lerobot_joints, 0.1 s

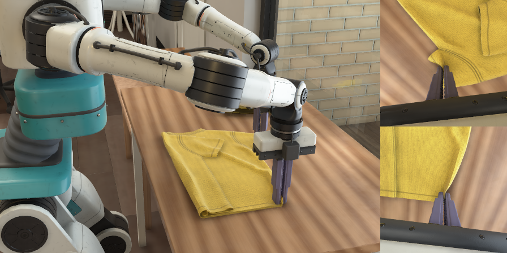R joints 83 40 -106 84 -93 69 -45, 508 -237 14, 0 0 -100, 100 2 0, 4. L joints 84 5 -111 52 -82 69 -75, 564 55 15, 0 0 -100, -85 53 0, 5. Torso joints 312. Base. Camera 107 -1104 638, 19 88 -43, 98 -22 0
{"right_j1.pos": 83.1, "right_j2.pos": 39.5, "right_j3.pos": -106.2, "right_j4.pos": 84.0, "right_j5.pos": -93.4, "right_j6.pos": 69.0, "right_j7.pos": -45.0, "right_grip.pos": 3, "left_j1.pos": 83.7, "left_j2.pos": 4.8, "left_j3.pos": -110.7, "left_j4.pos": 52.3, "left_j5.pos": -81.8, "left_j6.pos": 69.3, "left_j7.pos": -74.8, "left_grip.pos": 4, "t1.pos": 312.4, "forward.pos": 0.0, "left.pos": 0.0, "turn_left.pos": 0.0}

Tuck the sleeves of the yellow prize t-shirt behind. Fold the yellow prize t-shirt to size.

{"right_j1.pos": 83.0, "right_j2.pos": 39.8, "right_j3.pos": -106.3, "right_j4.pos": 84.7, "right_j5.pos": -93.5, "right_j6.pos": 68.9, "right_j7.pos": -44.6, "right_grip.pos": 5, "left_j1.pos": 83.7, "left_j2.pos": 5.7, "left_j3.pos": -110.9, "left_j4.pos": 53.8, "left_j5.pos": -82.1, "left_j6.pos": 68.7, "left_j7.pos": -74.2, "left_grip.pos": 5, "t1.pos": 312.1, "forward.pos": 0.0, "left.pos": 0.0, "turn_left.pos": 0.0}
